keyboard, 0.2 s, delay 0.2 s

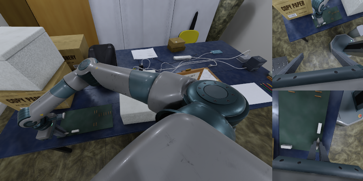R -466 678 180, 0 100 0, 20 0 -98, 12. L -517 339 -138, 1 95 30, 100 0 -1, 128. Base. Head -45 52. Camera 1452, 0 78 62, 100 0 0

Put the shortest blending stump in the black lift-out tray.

R> d2 r14 w1 x3
